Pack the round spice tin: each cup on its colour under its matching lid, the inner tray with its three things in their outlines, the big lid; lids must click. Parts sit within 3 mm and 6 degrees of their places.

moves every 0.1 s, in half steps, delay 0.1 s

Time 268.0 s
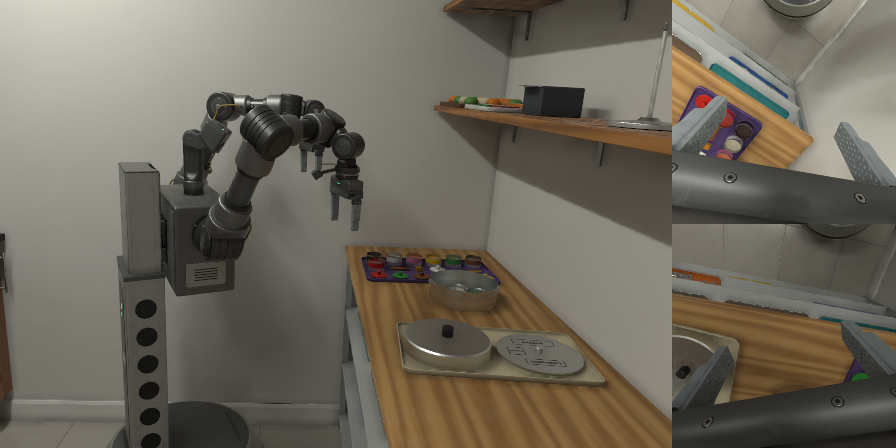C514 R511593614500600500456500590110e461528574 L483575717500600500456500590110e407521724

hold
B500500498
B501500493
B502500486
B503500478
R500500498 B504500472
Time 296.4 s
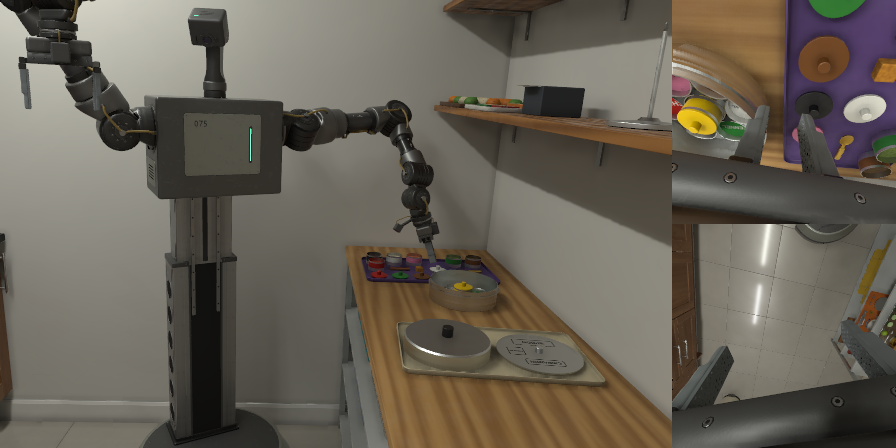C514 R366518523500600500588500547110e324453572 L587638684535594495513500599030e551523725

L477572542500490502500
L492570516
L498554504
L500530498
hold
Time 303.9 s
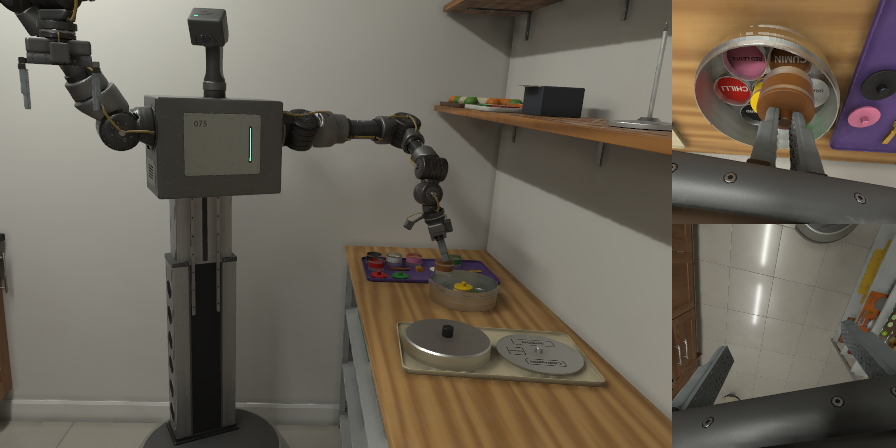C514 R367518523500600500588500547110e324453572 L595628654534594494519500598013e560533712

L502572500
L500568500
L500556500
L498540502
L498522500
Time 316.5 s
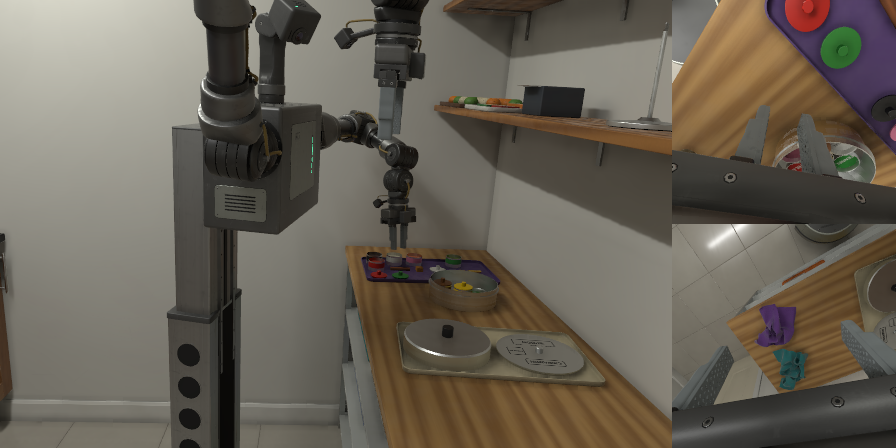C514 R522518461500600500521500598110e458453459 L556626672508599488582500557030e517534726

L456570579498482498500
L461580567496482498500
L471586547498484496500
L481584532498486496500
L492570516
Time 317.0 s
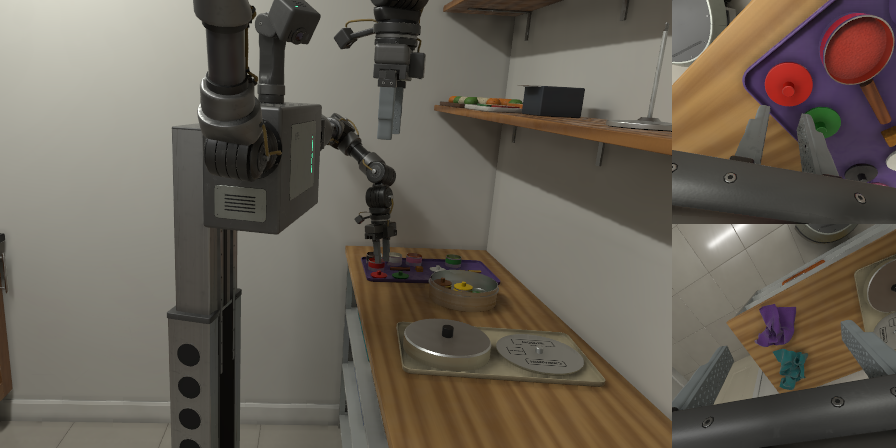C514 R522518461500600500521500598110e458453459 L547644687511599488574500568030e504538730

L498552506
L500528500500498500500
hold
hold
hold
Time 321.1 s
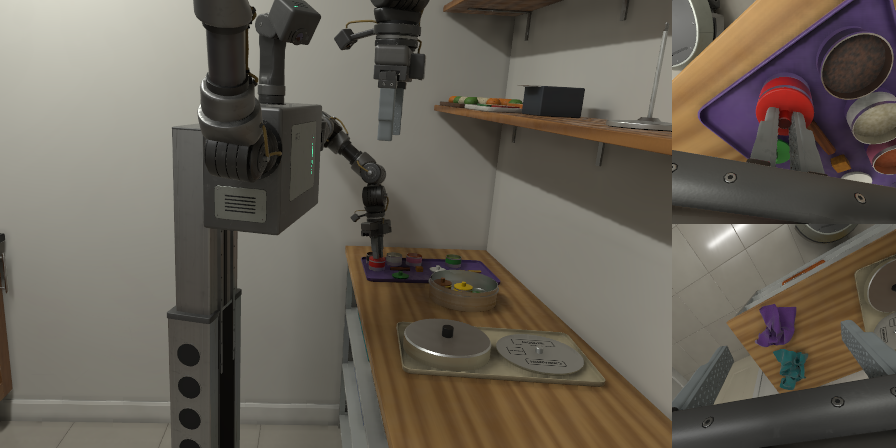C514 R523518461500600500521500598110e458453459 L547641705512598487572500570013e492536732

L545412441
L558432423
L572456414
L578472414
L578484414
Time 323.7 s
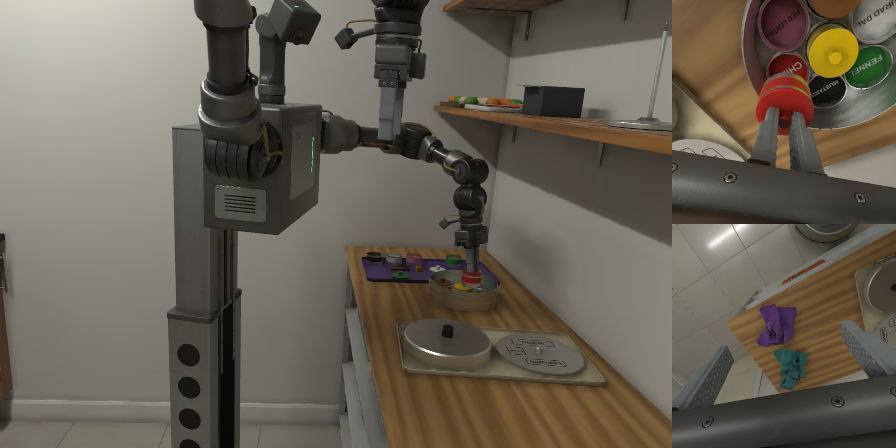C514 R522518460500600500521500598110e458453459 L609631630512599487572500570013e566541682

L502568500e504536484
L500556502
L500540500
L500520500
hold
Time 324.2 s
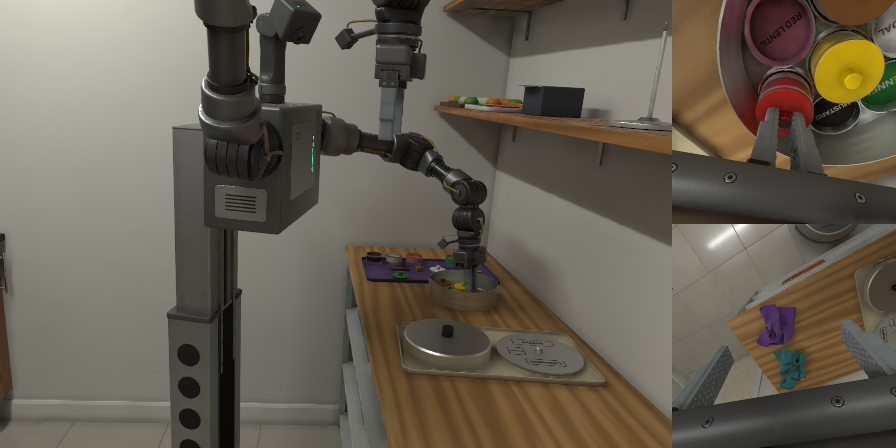C514 R522518460500600500521500598110e458453459 L610645630512599487572500570013e566548679

hold
hold
hold
L500502500500500500518
hold
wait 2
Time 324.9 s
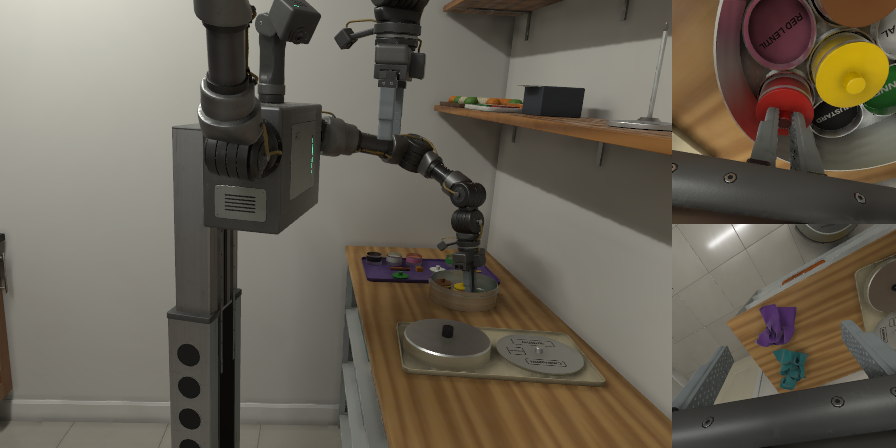C514 R522518460500600500521500598110e458453459 L610645630512598487572500570025e566548680

hold
hold
L500488504
L500464512498500498500
L497446536496498496500
L490448572494496496500
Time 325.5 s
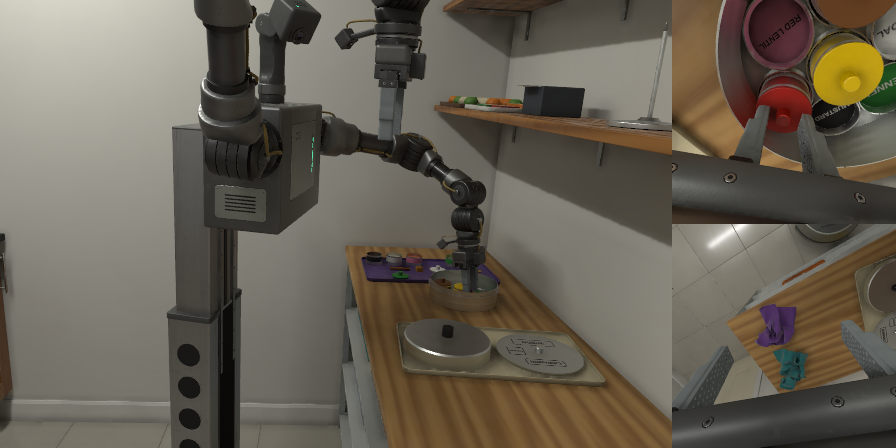C514 R522518460500600500521500598110e458453459 L610641632513598487572500570031e564545684

L486464602494494494500
L483480616494494494500e436480591
L483492618494496494500
L485498618492496494500
L487500620492494494500
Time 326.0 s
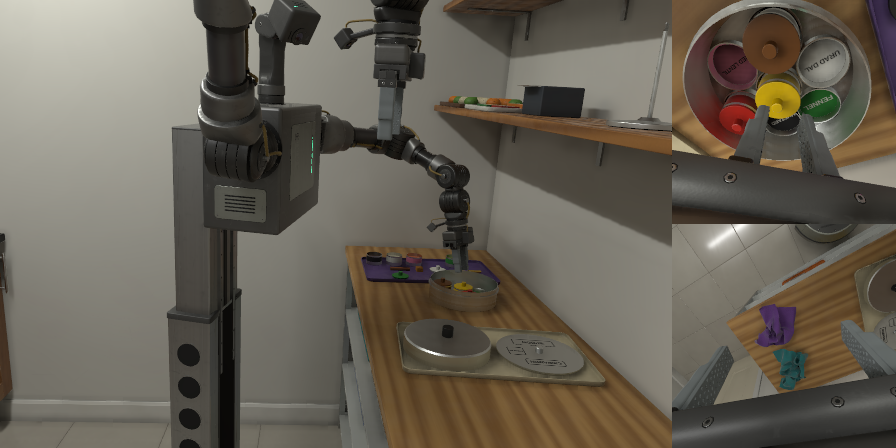C514 R522518461500600500521500598110e458453460 L606634657519597483569500573031e548541706

L485500618494494494500
L485508616494494494500
L485524614494496492500
L490546590496496494500
L493570554e496520500
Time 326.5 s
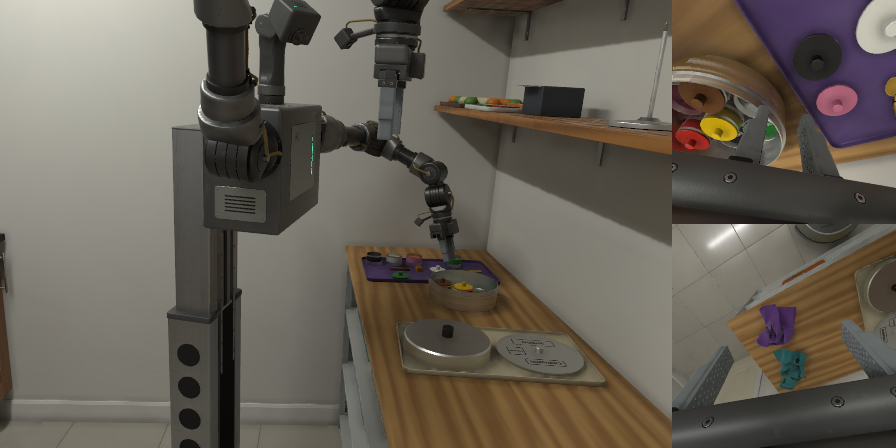C514 R522518460500600500521500598110e458453460 L603637686525594478565500576031e533542717

L498576518500498498500
L500566502
L500544498
hold
hold
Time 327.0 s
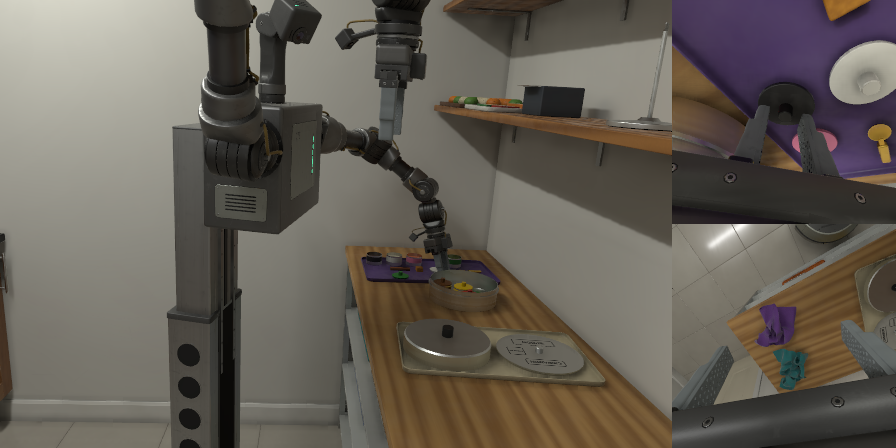C514 R522518460500600500521500598110e458453459 L603652690526594478565500576031e536547714

hold
hold
L502500498500500500469
hold
L500500500
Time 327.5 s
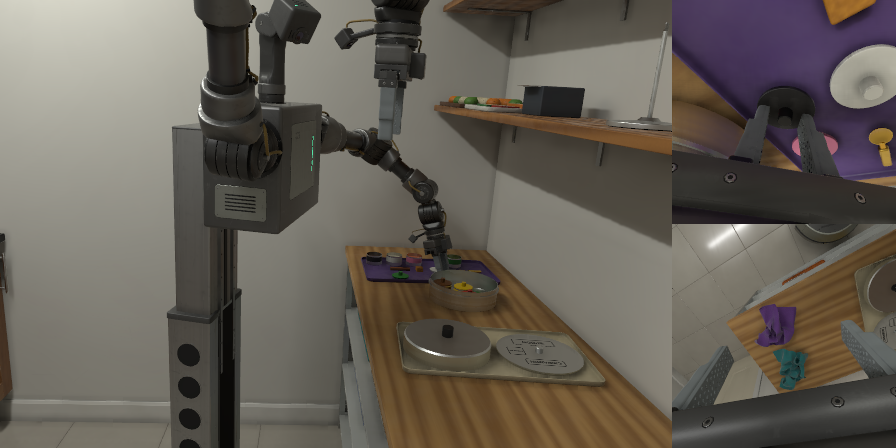C514 R522518460500600500521500598110e458453459 L603652690526594478564500576024e536547714

hold
hold
hold
L500496500
L496474502
L488450506
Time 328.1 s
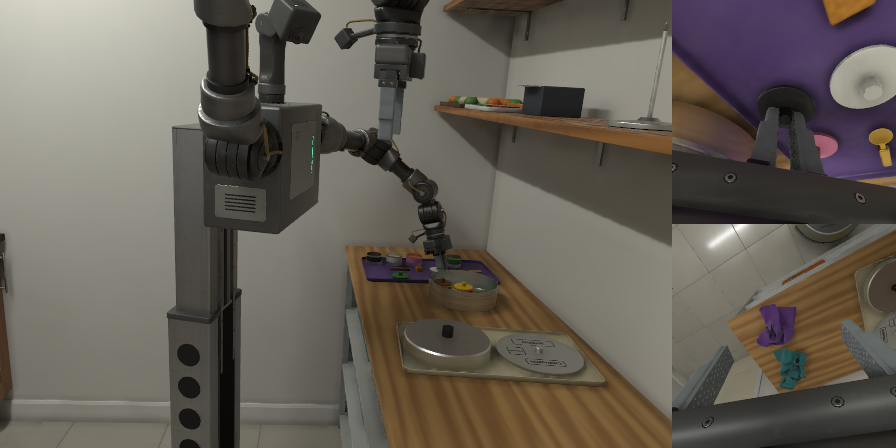C514 R522518460500600500521500598110e458453459 L602652690526594478564500576013e535547715

L464434521
L439434537
L419448548
L409462554
L405476558
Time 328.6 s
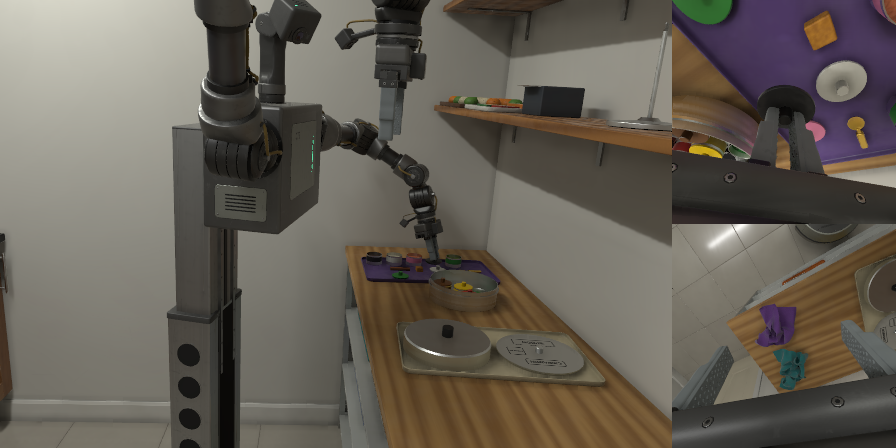C514 R522518460500600500521500598110e458453459 L590638698527594478564499577013e518539726

L403486558
L403492558
L403496558e408486518
L403498558e408488516
L405500556
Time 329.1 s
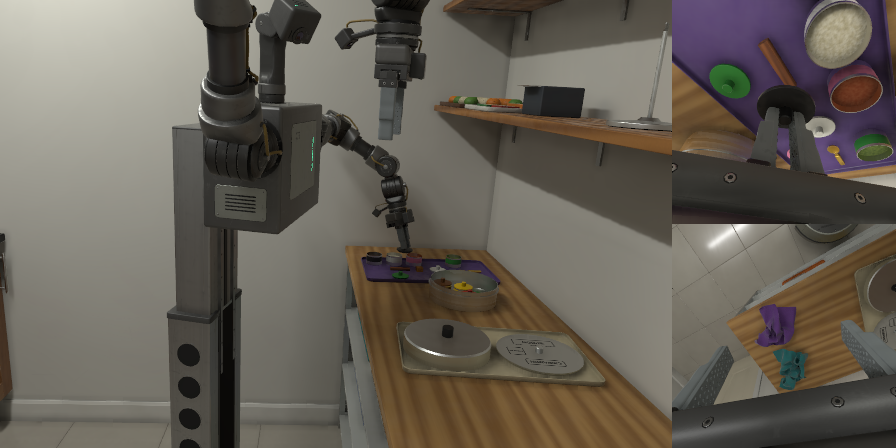C514 R522518460500600500521500598110e458453459 L568635711526594478564500576013e499534731

L411502554
L423506548
L443512535
L461518523
L482516512
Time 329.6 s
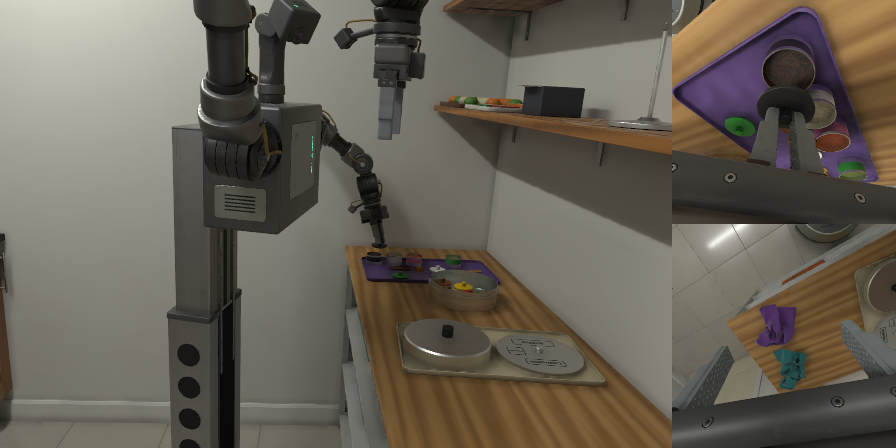C514 R522518461500600500521500598110e458453459 L547636723527594478564500576013e481531733

hold
hold
hold
L498512498
L498528498
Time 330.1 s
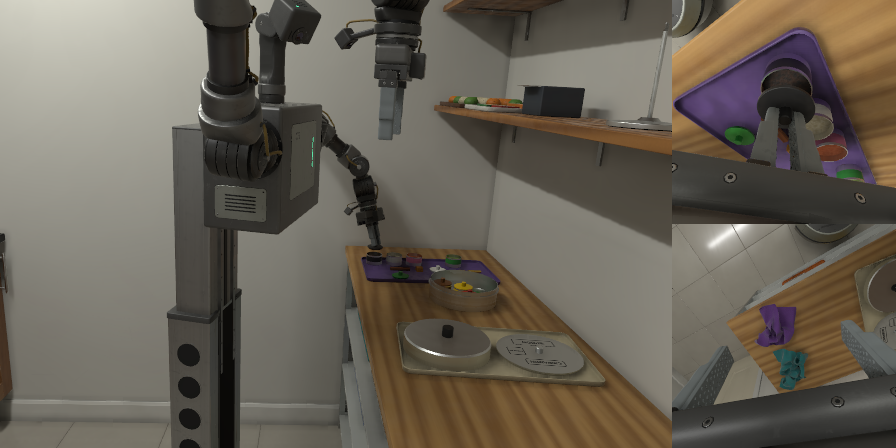C514 R522518460500600500521500598110e458453459 L546639724526594478564500576013e481531733

L498534500
L500532500
L500534500
L502538498
L502534498
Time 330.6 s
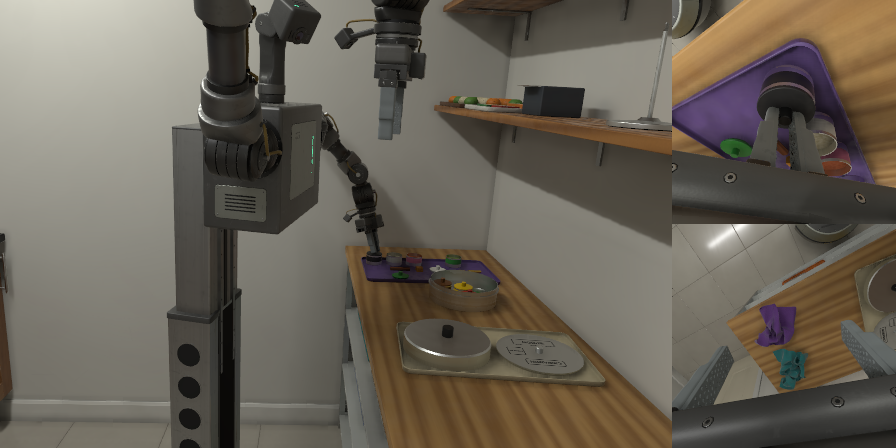C514 R521518460500600500521500598110e458453459 L545645724527594478564499577013e486533733

hold
hold
hold
L500532498
L500518498e504510500
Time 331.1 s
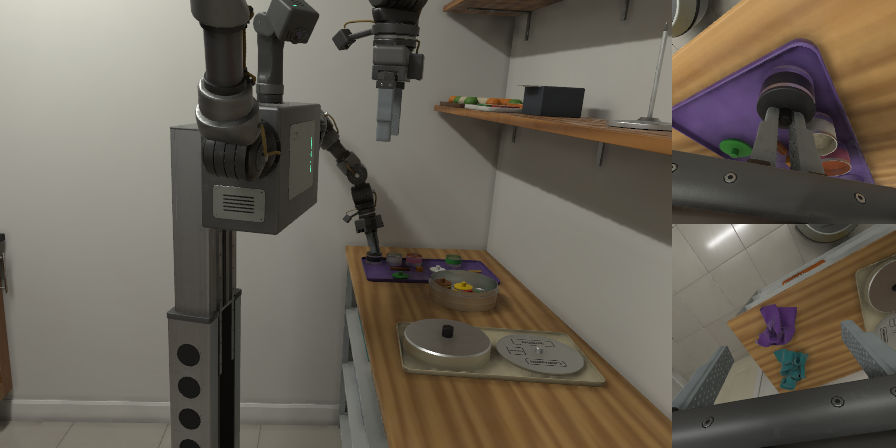C514 R521518459500600500521500598110e458453459 L545645724528594479564499577013e486533733

L500492500
L504456498
L510414494
L519400474
L539412447
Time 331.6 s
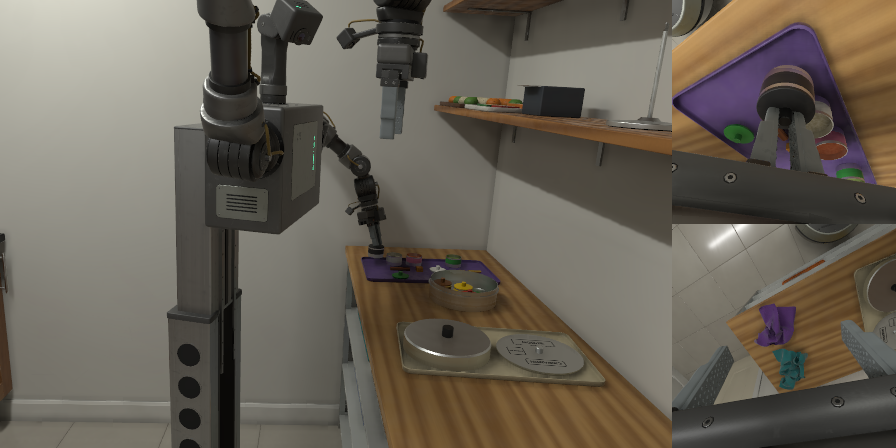C514 R522518461500600500521500598110e458453459 L547633723526594478564500577013e479530733

L562438427
L576464422
L582484420
L580492416
L578494414
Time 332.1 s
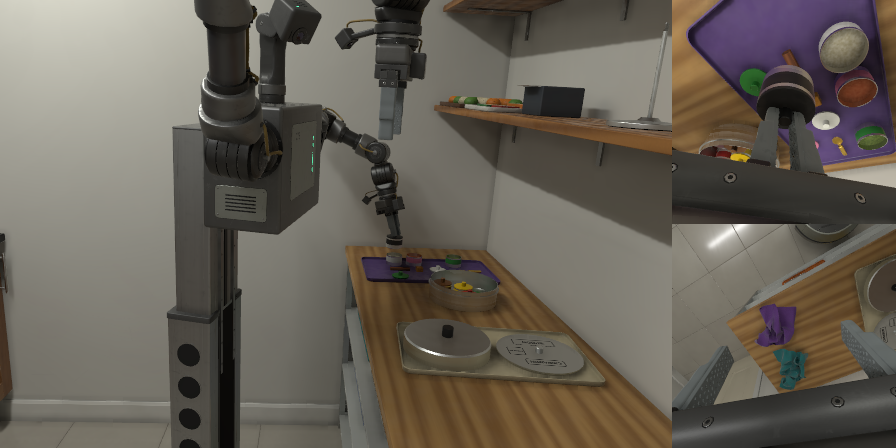C514 R523518461500600500521500598110e458453459 L565624704526594478564500576013e492532732

L578494412
L578496412
L580498412
L580502414
L580500416e601514460
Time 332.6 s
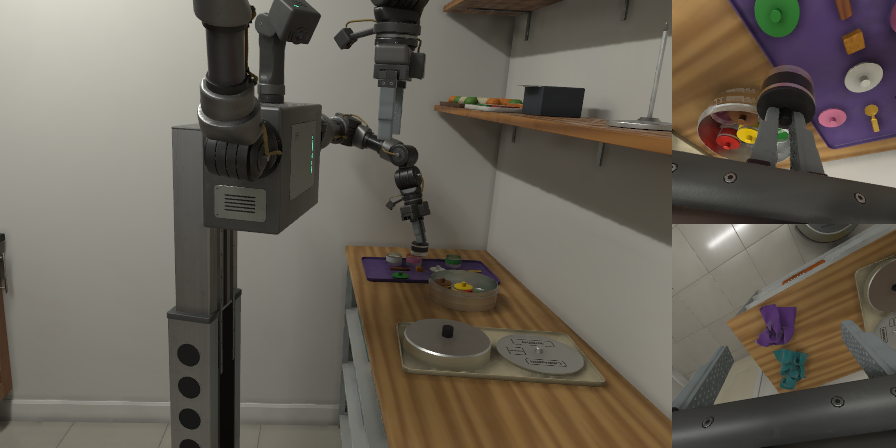C514 R522518460500600500521500598110e458453459 L582623684526594478564500576013e511536728

L578500414e601510452
L578496414
L578498412
L578498414
L578500414
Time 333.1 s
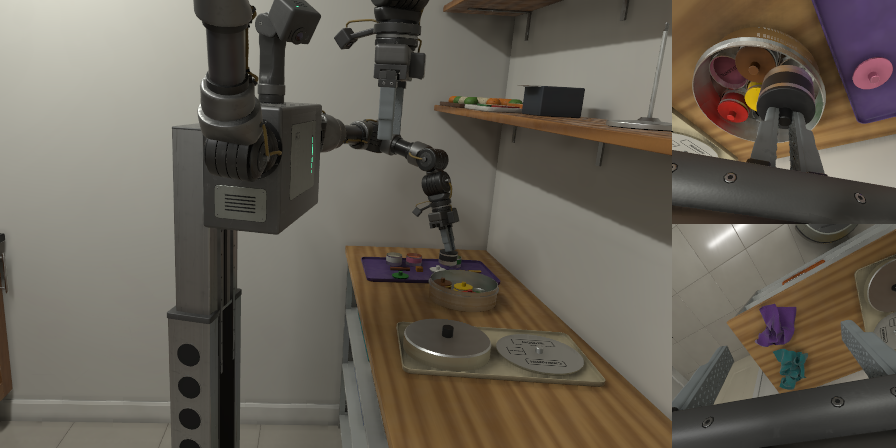C514 R522518460500600500521500598110e458453459 L604623661526594478564500576013e540540713

L578500416
L574502418e578504422
L568504423e566502425
L553512439
L537522461
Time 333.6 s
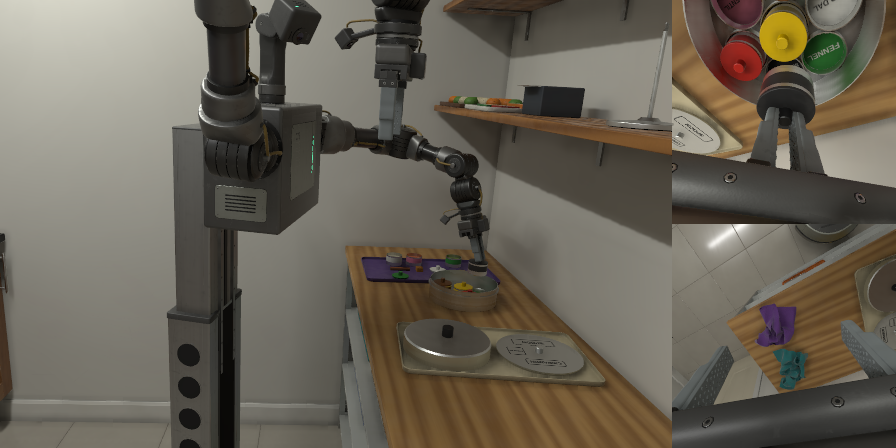C514 R522518460500600500521500598110e458453459 L621624642526594478565500576013e558541694

L520524480
L508512492
hold
hold
L498500500
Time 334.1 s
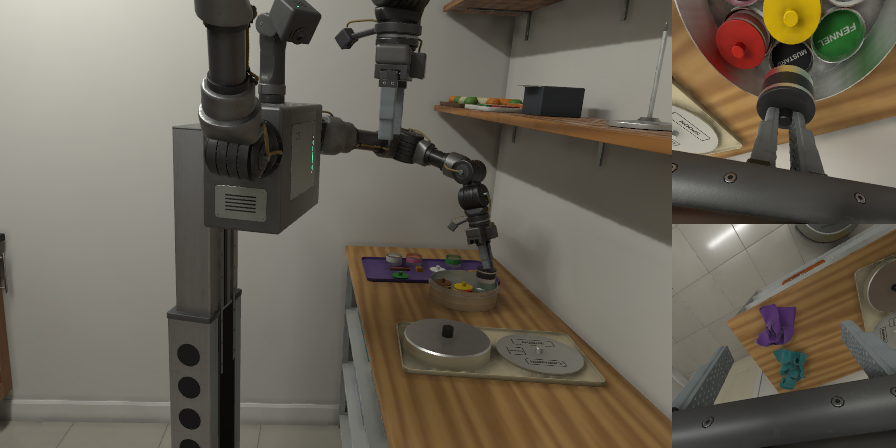C514 R522518461500600500521500598110e458453459 L624627639526594478564500577013e560543691

hold
hold
hold
L500526500
L502554500
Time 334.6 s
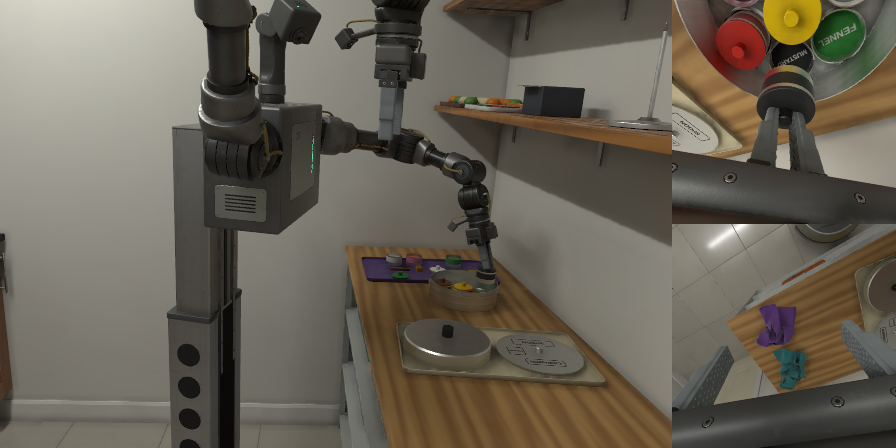C514 R522518461500600500521500598110e458453459 L624629639526594478564500576013e560544691

L502572500
L502570500
L500558500
L500540500
L500520500
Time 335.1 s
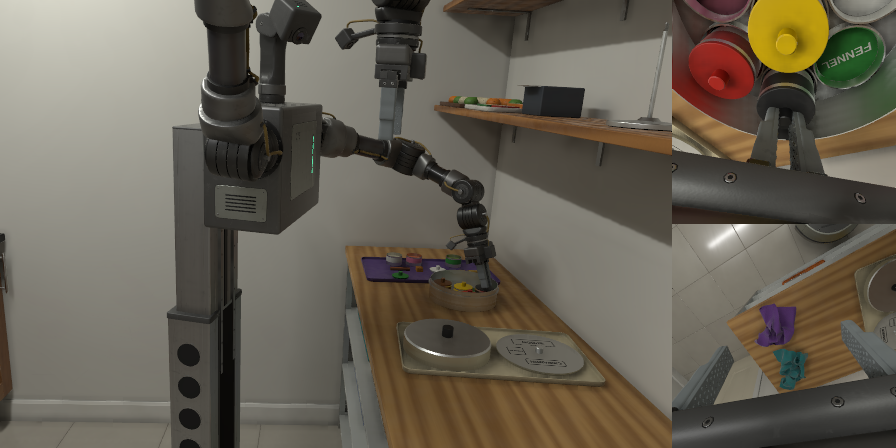C514 R522518461500600500521500598110e458453459 L624644639526594478564500576013e561553687

hold
L498500500
hold
hold
L500500500500500502518
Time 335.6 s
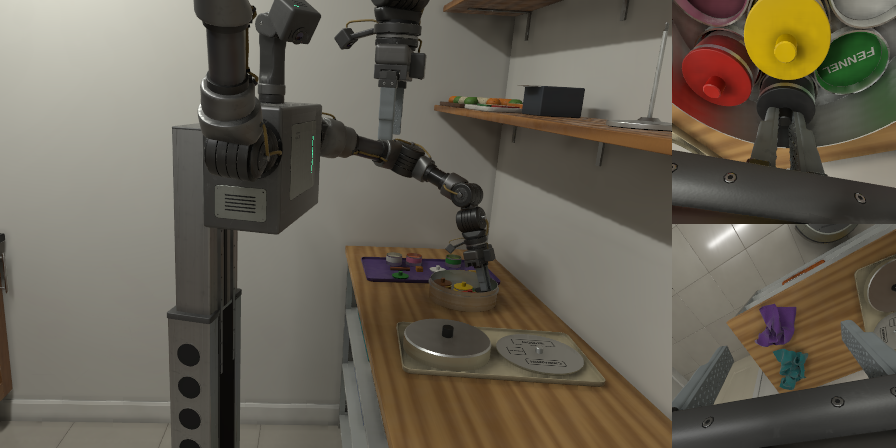C514 R522518460500600500521500598110e458453459 L624645639527594478564500576013e560553687

hold
hold
hold
L496486504500498500500
L490462508500496500500e492474522
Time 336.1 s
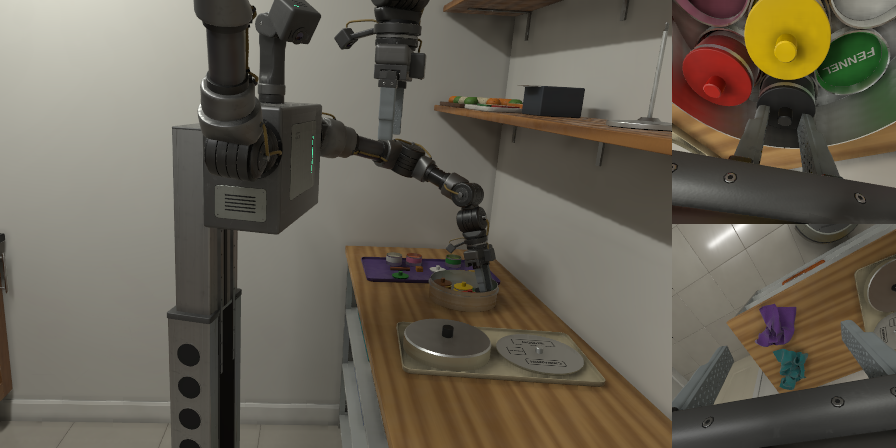C514 R522518460500600500521500598110e458453459 L624644639526594478564500577031e561553687

L471446523500494500500e479464544
L445448545500492500500e456464569
L421462566500490500500e436474587
L410476576500488500500e424482588
L408490578500488500500e420482582
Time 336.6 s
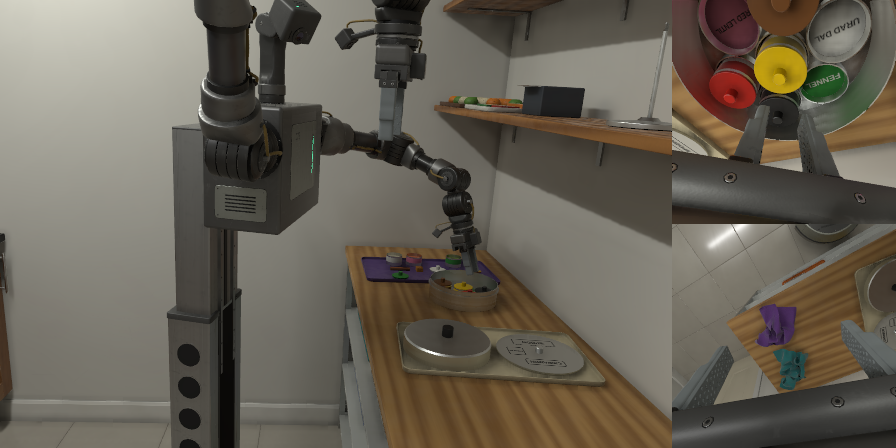C514 R522518460500600500521500598110e458453459 L610634651528594480558500581031e549546704

L408498578500488500500
L410502576498488500500
L408504578498488502500
L406506578500488502500
L408512578500488500500
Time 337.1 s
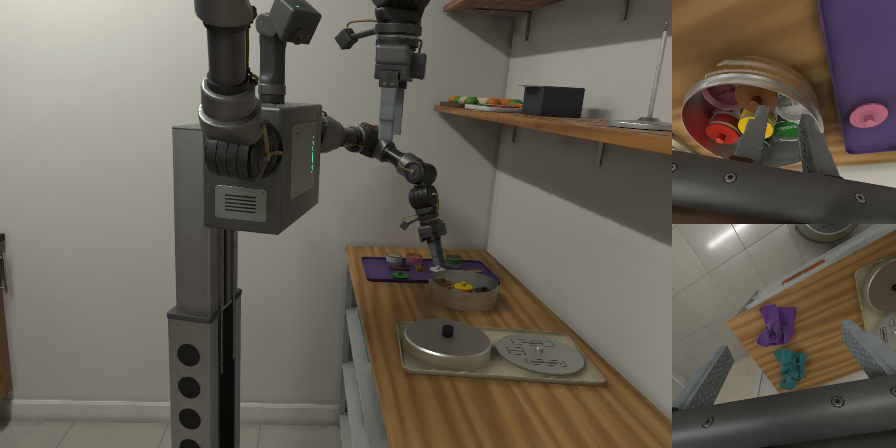C514 R522518460500600500521500598110e458453459 L587634670530594483549500587031e527542721

L410522576500488500500
L412534574500488500500
L423548564500490500500
L441562551500490500500
L463566533500492500500
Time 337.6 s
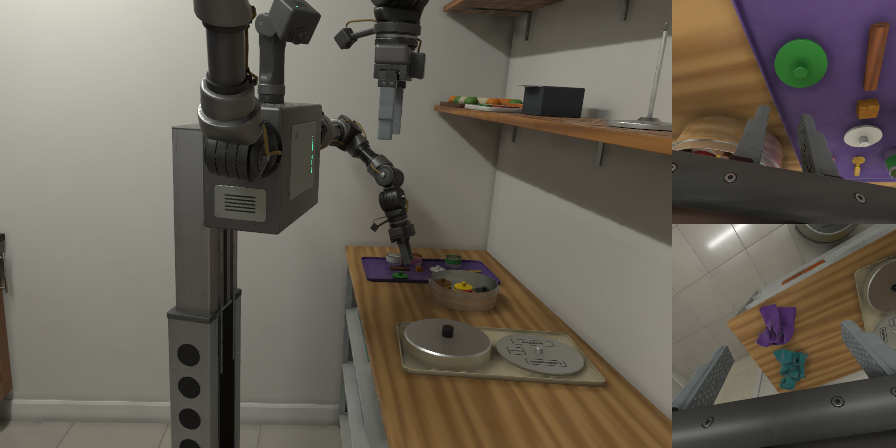C514 R522518461500600500521500598110e458453459 L568643687532594486541500591031e509539729

L482560516
L496540504
L500520498
L500504500
hold
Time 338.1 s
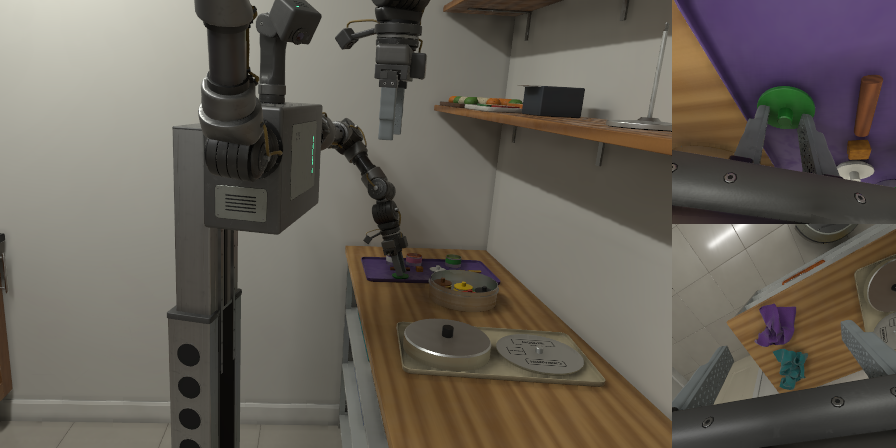C514 R522518460500600500521500598110e458453459 L566652689532594487539500592031e511541728

hold
L500500500500500500469
hold
hold
hold
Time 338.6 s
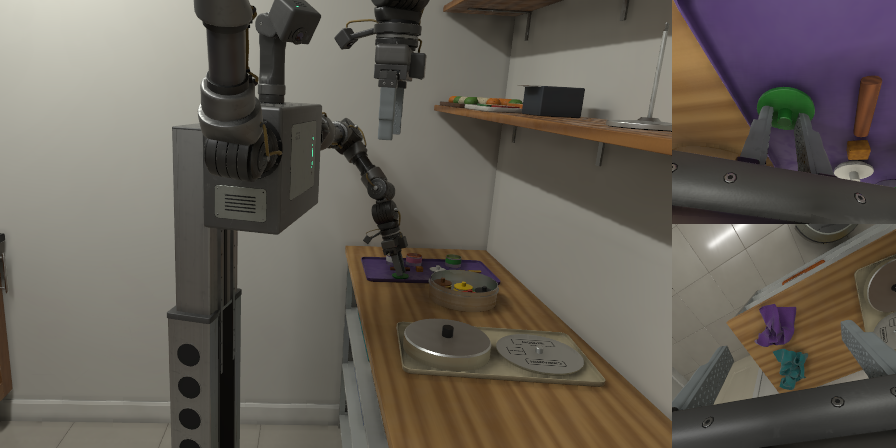C514 R522518461500600500521500598110e458453459 L565652689532594487539500592014e511541728

hold
hold
L500496500
L504474502500498500500
L512450508500496500500
L533434525500494500500
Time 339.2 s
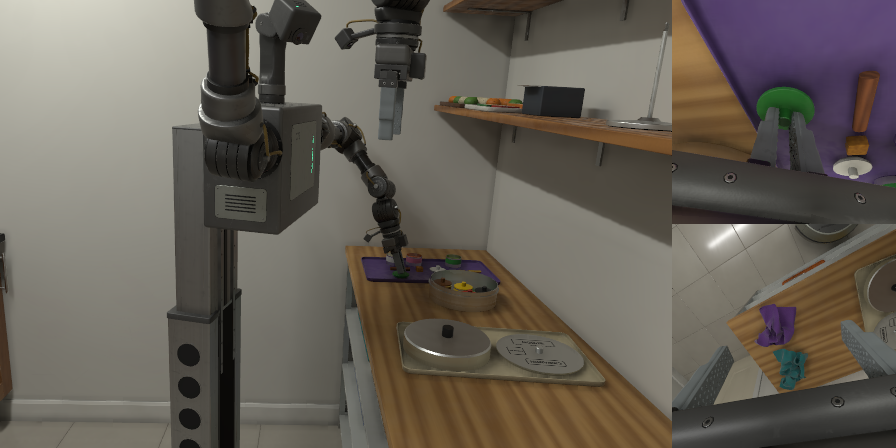C514 R522518461500600500521500598110e458453459 L566648689532594487538500593013e509539729

L557434539500492500500
L577446556500492502500
L587464562500492502500
L593478566500492500500
L593486566500490500500
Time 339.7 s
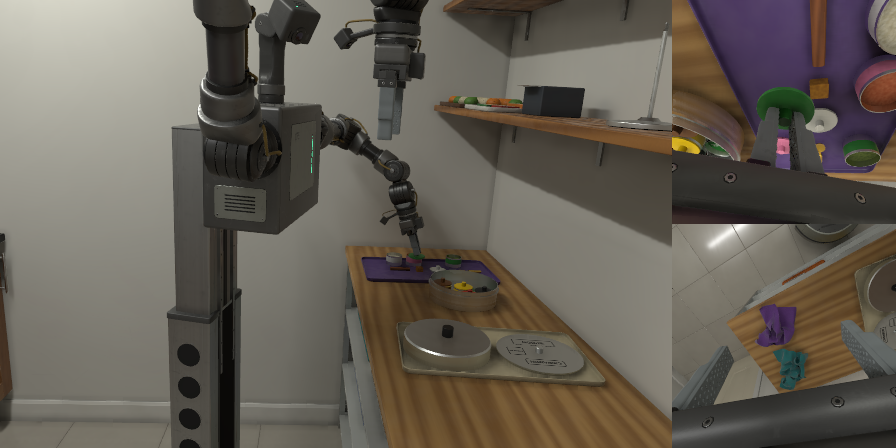C514 R522518460500600500521500598110e458453459 L582636701532594488532501595013e510538728

L593492566502490500500
L591496566502490500500e565514471
L593498566502492498500e573514466
L593498566502492498500e577514458
L585502562502492500500
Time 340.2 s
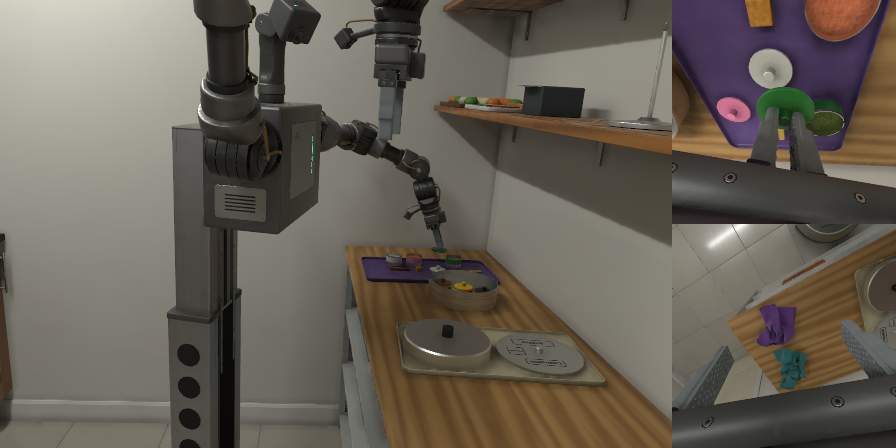C514 R522518460500600500521500598110e458453459 L607635719533594491524501597013e528542720

L575506556502492500500
L555514541502494500500
L535518527502496498500
L518514512
L506506506
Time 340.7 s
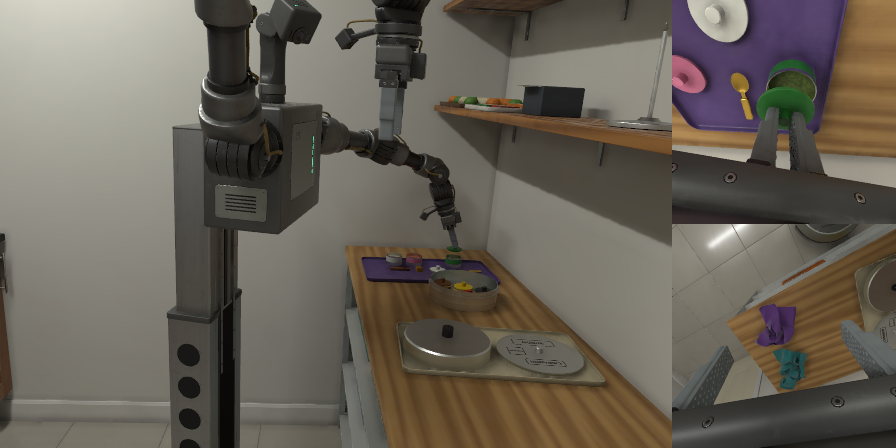C514 R522518460500600500521500598110e458453459 L620638728533594493520500598013e543548709

hold
hold
L500500498
L500508500
L498524500
L498534502
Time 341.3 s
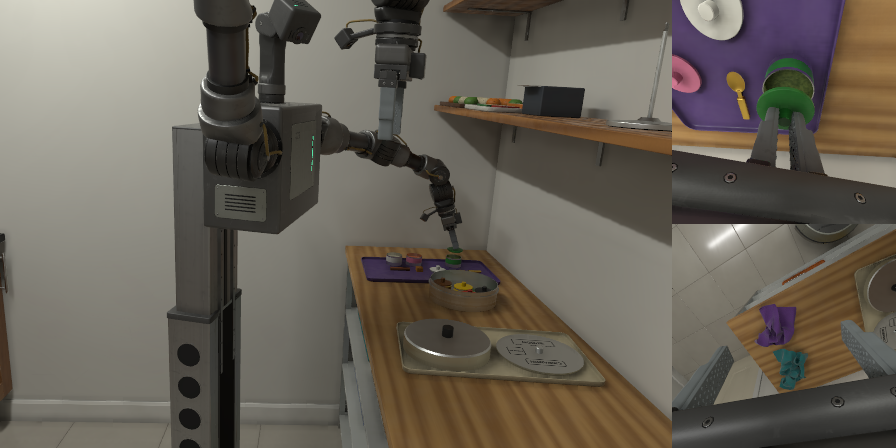C514 R522518460500600500521500598110e458453459 L620638728534594493520500598013e543548709

L498534502
L500534500500498500500
L502538498
L500536498
L500536498
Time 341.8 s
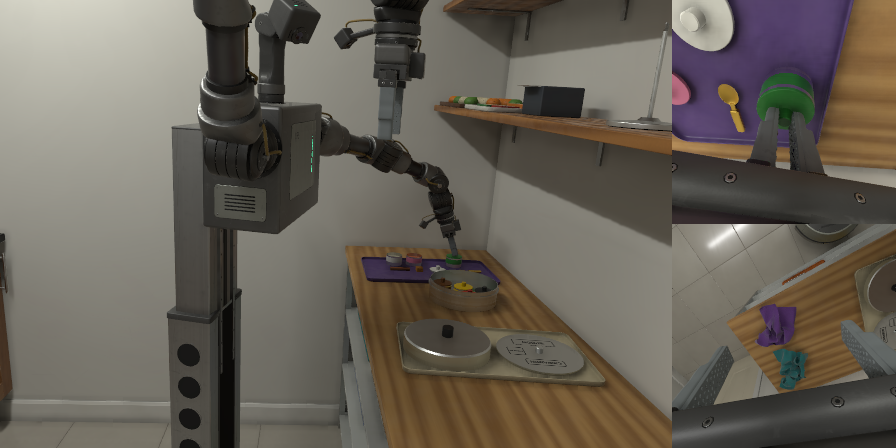C514 R521518460500600500521500598110e458453459 L620645728535593494519500598013e545554705

hold
L500534498498502506500
hold
hold
L500508498
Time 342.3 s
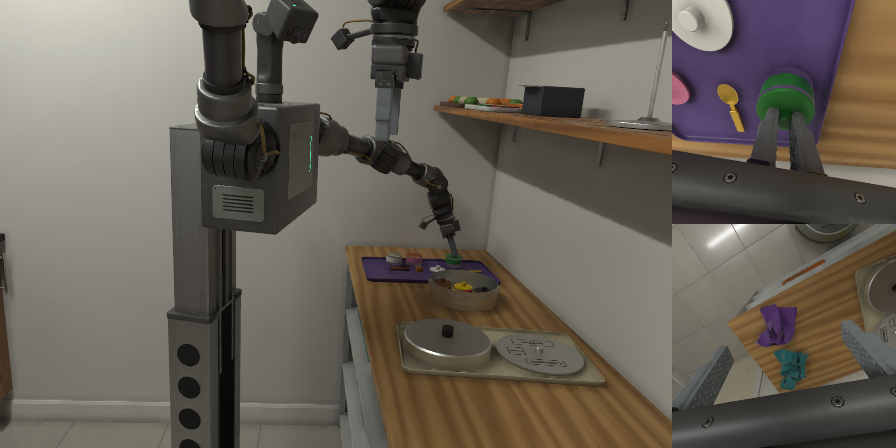C514 R521518460500600500521500598110e458453459 L620645728536593493519500598013e546554705

L500480496
L500444480
L501414460
L498412428
L500430404e482458522
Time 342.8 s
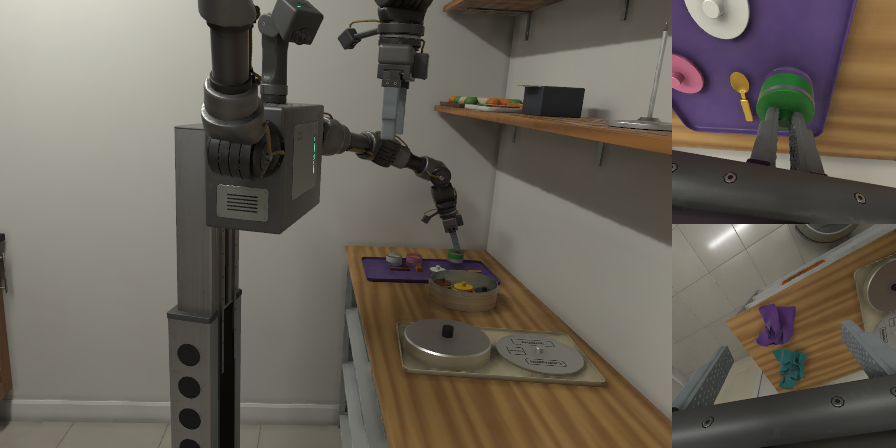C514 R523518461500600500521500598110e458453459 L620635723533594493519500598013e540545712

L504454392
L508472390
L508484390
L506488388
L503490384
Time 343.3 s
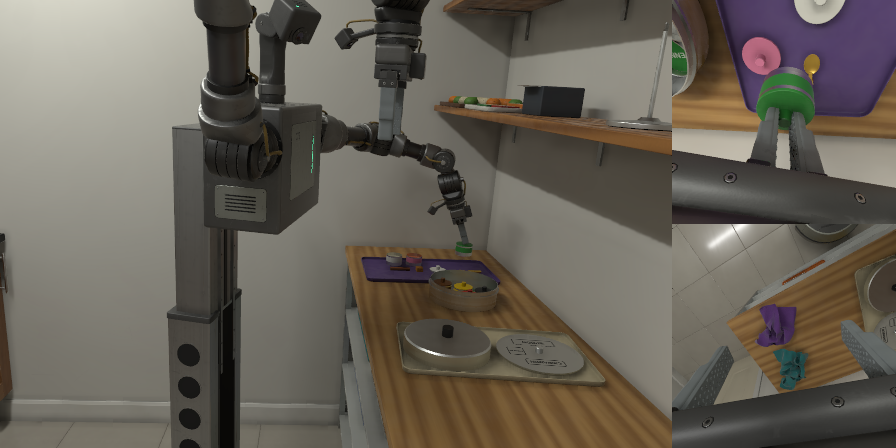C514 R523518461500600500521500598110e458453459 L621625697533594493519500598013e541541712

L503492382
L505496384e543500463
L506502388
L506504396
L504506408
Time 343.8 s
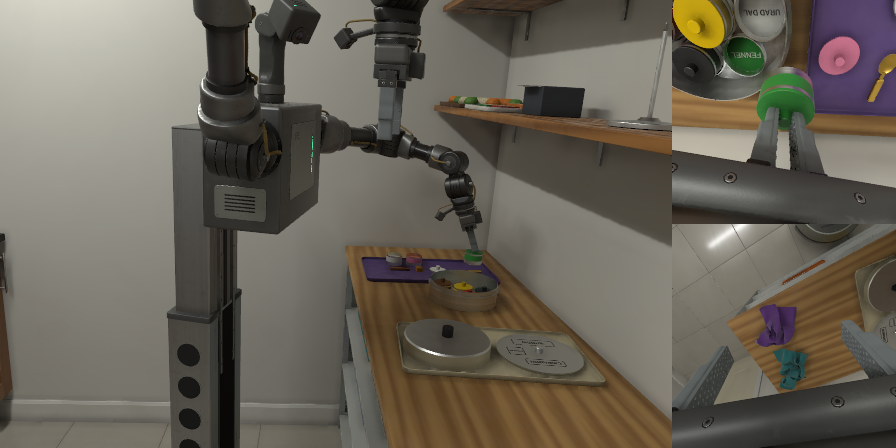C514 R522518460500600500521500598110e458453459 L623624669534594493520500598013e550542703

L501512432
L501518456
L500514478
hold
hold
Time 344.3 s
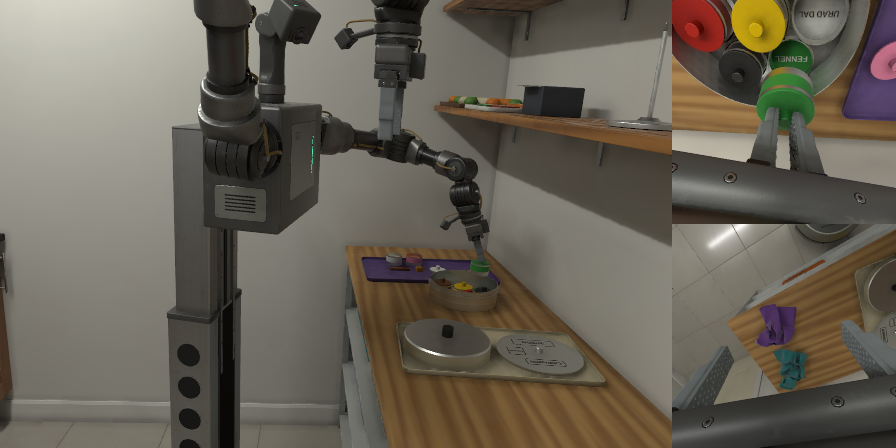C514 R522518460500600500521500598110e458453459 L623627656533594493520500598013e555544698

hold
hold
L500528502
L500556502
L500574502
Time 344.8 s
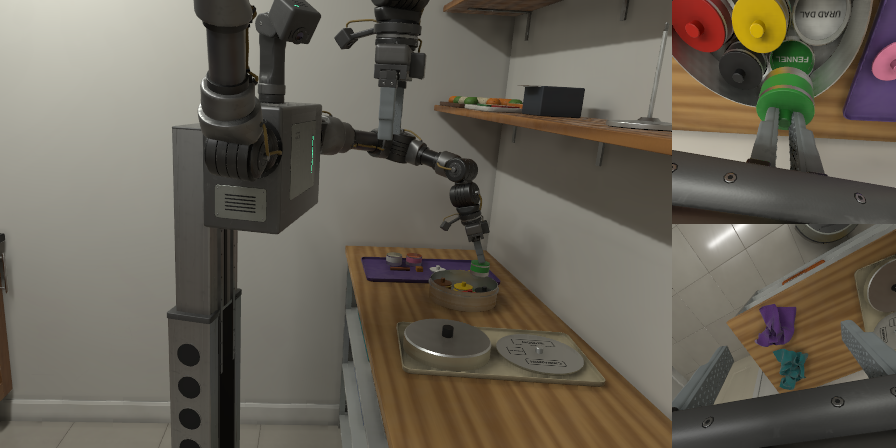C514 R522518460500600500521500598110e458453459 L623631656533594493520500598013e555547697

L500568502e504526488
L500556502e504522488
L498540500
L498522500
hold
